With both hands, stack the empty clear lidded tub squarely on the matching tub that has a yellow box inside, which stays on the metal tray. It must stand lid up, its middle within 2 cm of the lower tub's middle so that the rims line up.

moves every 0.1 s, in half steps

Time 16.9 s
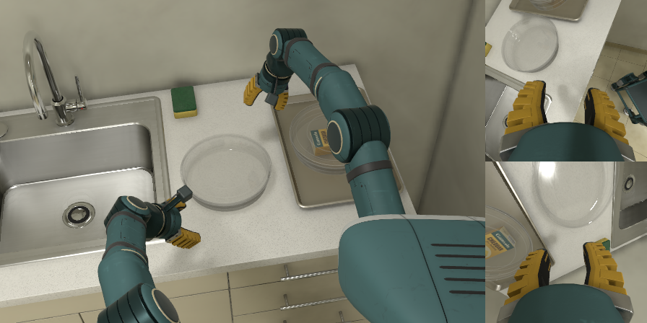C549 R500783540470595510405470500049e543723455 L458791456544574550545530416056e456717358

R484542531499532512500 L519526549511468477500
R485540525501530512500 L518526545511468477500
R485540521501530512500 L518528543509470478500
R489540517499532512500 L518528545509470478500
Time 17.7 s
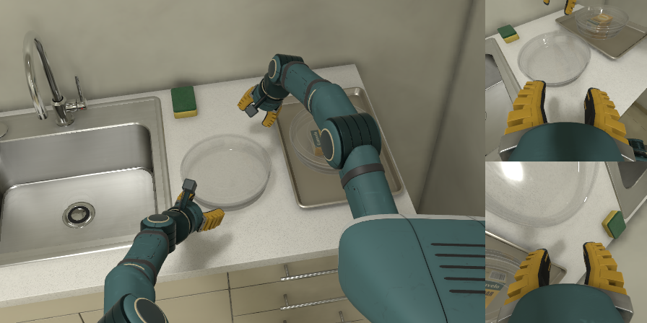C549 R495799547462590523419456539049e541732459 L465802474537553576583518447056e449735364

R498530504500522508500 L514524531507478484500
R498518502500514506500 L507514520505486490500
L502506508502492494500
R500502500500502500500 L500500502
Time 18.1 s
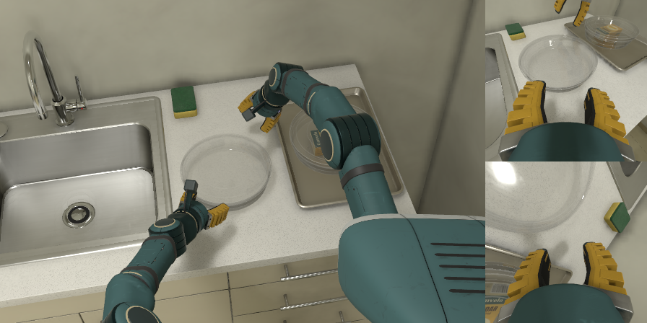C549 R495804547461588527426453548049e540732459 L467805479533548581590511457056e446743365

L502500500500500500500
hold
hold
R500520498 L500522502502494496500
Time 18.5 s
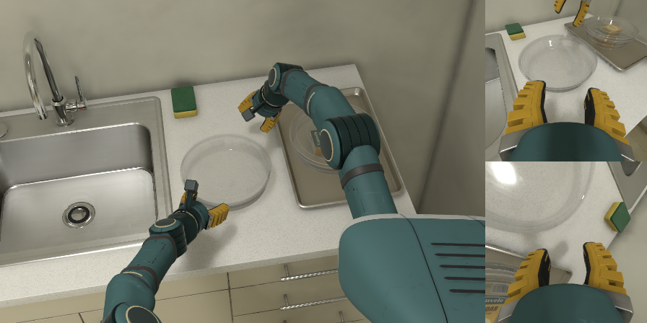C549 R495804547462588527426453548049e540732459 L467806479533548581590511457056e446743365

R500544496 L502546506504488492500
R496568496 L503568512505482486500
R494574494 L503568520507476482500
R496558492 L503552520507478484500
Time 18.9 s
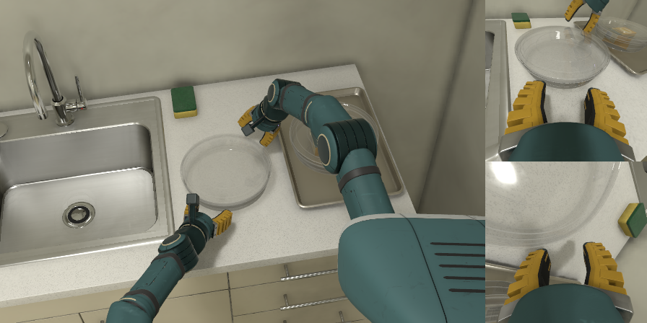C549 R494816546462588527426453548049e540738461 L467817481527543586595504468056e441762363

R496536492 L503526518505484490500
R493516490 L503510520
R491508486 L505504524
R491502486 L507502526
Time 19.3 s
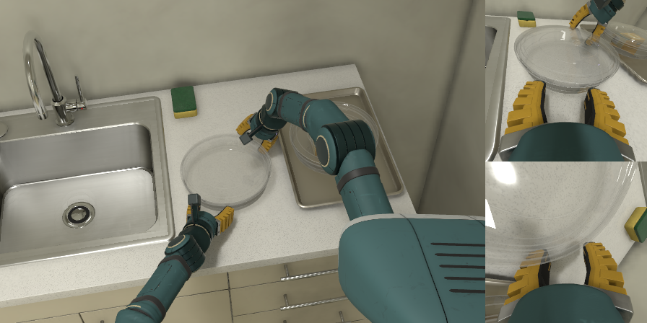C549 R493821544462588527426453548049e539739461 L468821487523539589597500475056e442772364

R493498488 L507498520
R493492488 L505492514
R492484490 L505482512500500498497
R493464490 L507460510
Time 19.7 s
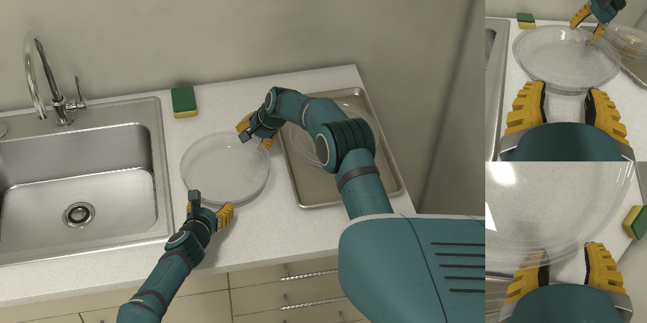C549 R493818544462588528427453549051e539737460 L468819488523539589597500475058e443770366

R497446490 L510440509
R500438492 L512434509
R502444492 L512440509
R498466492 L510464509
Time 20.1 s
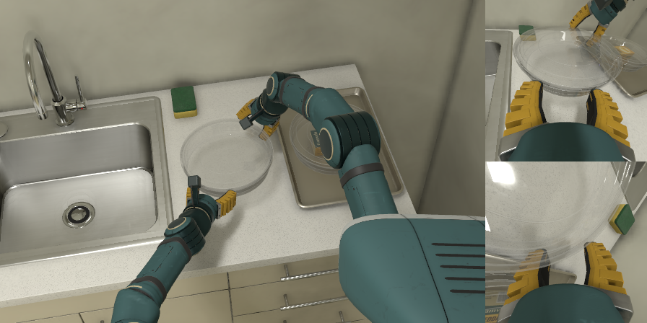C549 R494806544462588528427453549051e540730458 L470807488523539589597500475062e444760366

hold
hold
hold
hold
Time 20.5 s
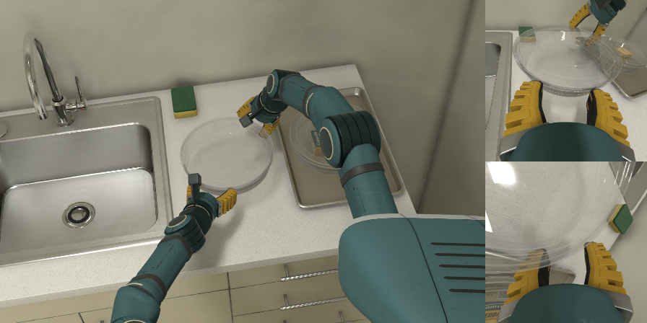C549 R494806544462588528427453549051e540729458 L470806488523539589597500475062e444758367

hold
R504492494 L515486511
R516482497500496500500 L525478517
R538476504500498500500 L543472526500502500500
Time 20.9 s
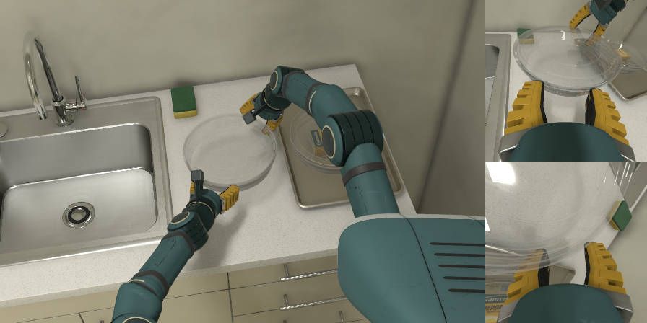C549 R497803545463588529427453550051e541728458 L472804489524539589597500475059e445757367

R554478507498500500500 L556476531500504500496
R571484514498500500500 L570478538500506500500
R579488518500502500500 L580484540500506500500
R587492520500502500500 L586486544500506500500
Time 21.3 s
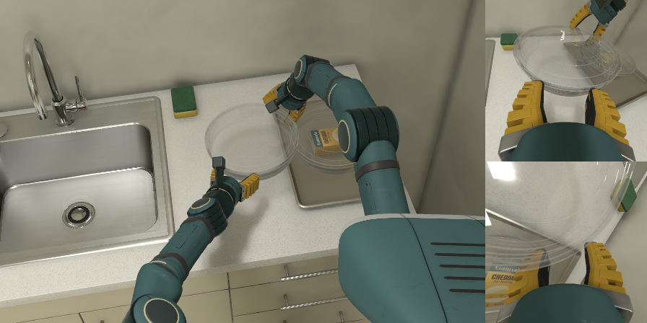C549 R513799550464588530430453553051e548727458 L486800495528539588595500470059e453753374

R589494519500502500500 L588490544500506500500
R589498519498502500500 L588492544500506500500
R587500520498502500500 L588496544500506500500
R585502520500500500500 L586498544500506500500
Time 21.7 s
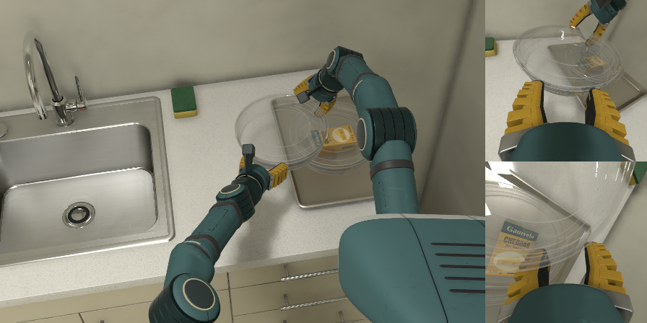C549 R530799555465588531432453557051e557729460 L500799502532539586594500466059e466751382

R587504520500502500500 L588500544500506500500
R589508519500502500500 L590502543500506500500
R587512520500502500500 L588506542500506500500
R575512516500500500500 L580506538502504500500
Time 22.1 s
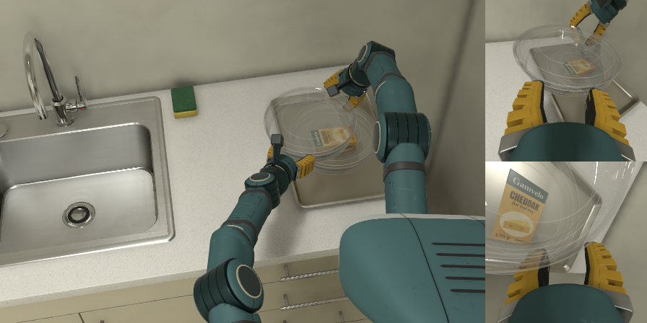C549 R551800562467588534436453560051e565735463 L518801510537539584592500460059e484751390

R567512515500500500500 L572506534502504500500
R553514511 L564506531
R543516510 L555508525
R528516505 L545510520
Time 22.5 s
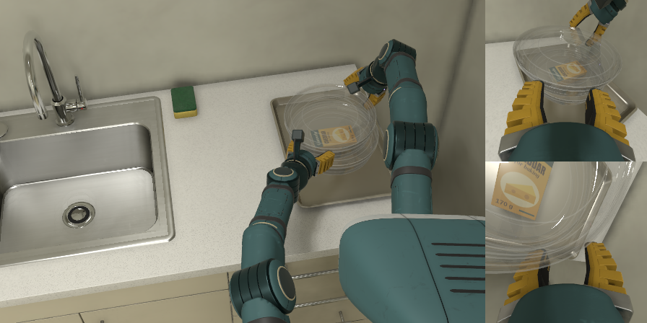C549 R563802566468588535437453562052e571744465 L530803515538539584591500458059e499756394

R516518501 L531512516
R504520498 L521512511
R496522494 L512516507
R492518492 L508512506500498500500
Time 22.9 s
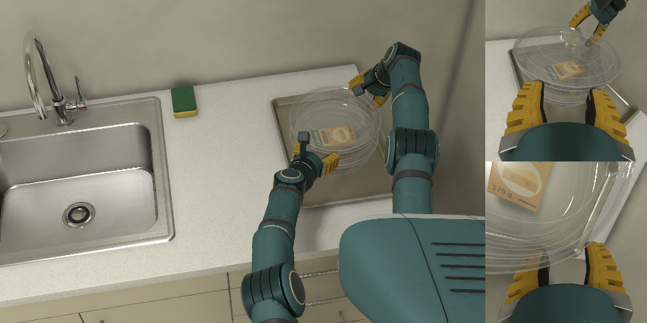C549 R566805567468588535437453562052e572749466 L532806516538539584591500458059e503761395

R490514491 L506510506
R490510493
hold
hold
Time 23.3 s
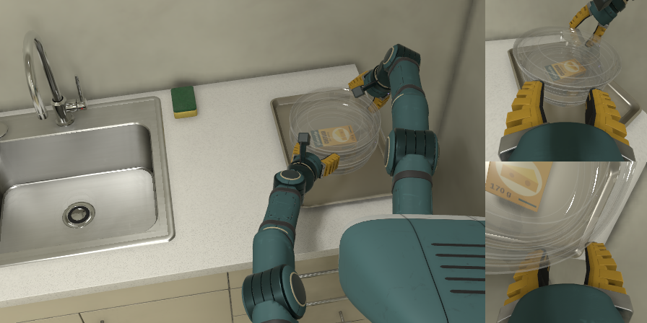C549 R566806567468588535438452562052e572750466 L532807516538539584591501458059e504762395

hold
R496504496498492500536 L502504496498498500529
R502504502 L497504488
R508494504500496500500 L491500474
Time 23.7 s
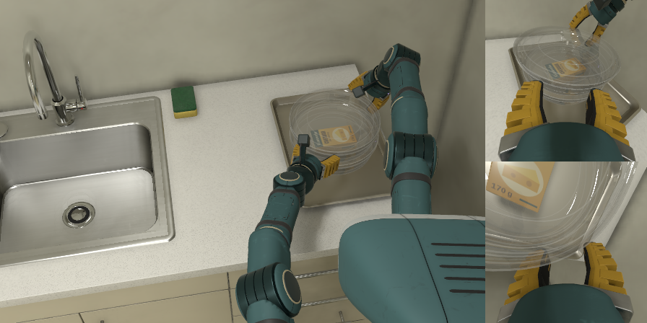C549 R566807567467588534436453561049e572753467 L531807514538539584591501459070e501761395

R518478503502504500500 L484486461498500500500
R526444497502514500500 L479452449492500502500
R532418490500522498500 L479430445486502505500
R537400484500528500500 L481418447480502509500
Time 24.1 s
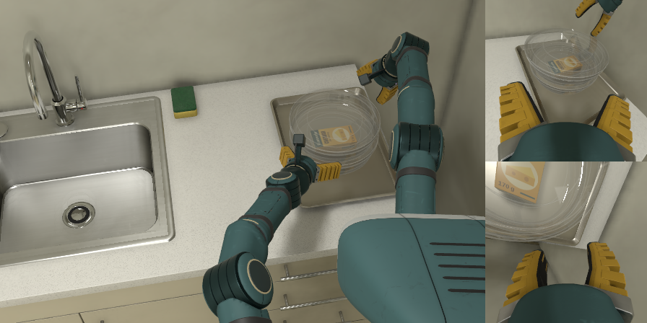C549 R572794566472588538444453568068e574745465 L528797504537545581591500458087e489746390

R537404478500530500500 L479420451478500509500e564358465
R529418480500524500500 L482428465482498507500
R517440485498516500500 L485452477486498505500
R508468494498510500500 L492474490492500504500
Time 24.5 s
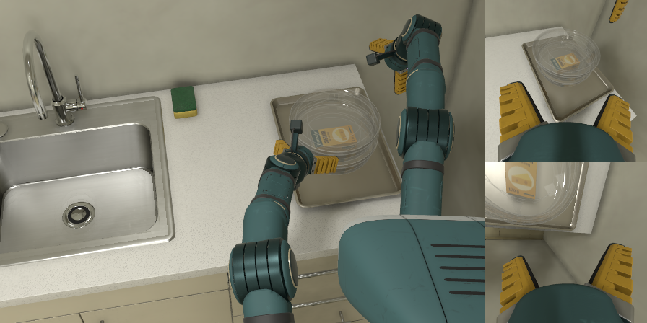C549 R576780562477588541455453575087e574729459 L525785498534554577591500459087e500724384

hold
hold
hold
hold
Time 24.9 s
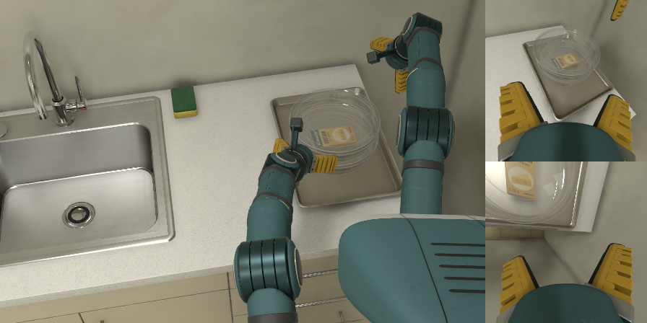C549 R577778562478588541456453577087e574728459 L524784498534556576591500459087e501723384

hold
hold
hold
hold
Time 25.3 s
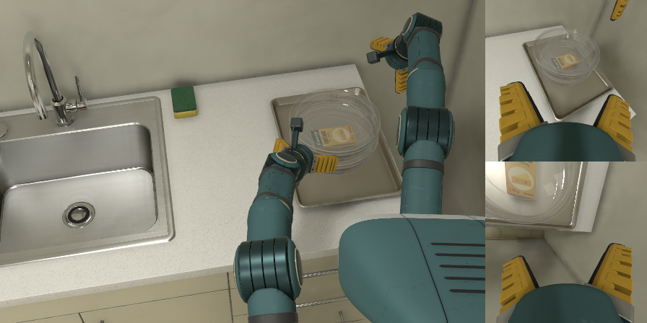C549 R577778562478588541456453577087e574728459 L524784498534556576591500459087e502723384

hold
hold
hold
hold
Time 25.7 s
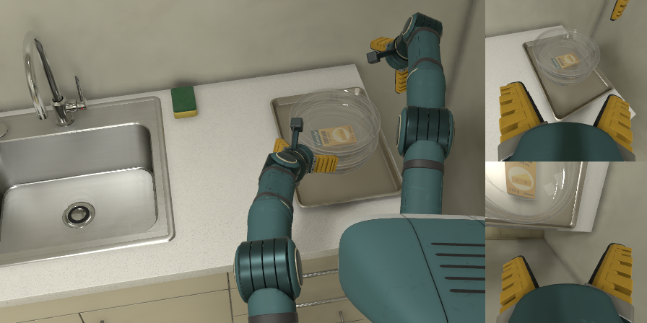C549 R577778562478588541456453577087e574728459 L524784498534556576591500459087e502723384

done
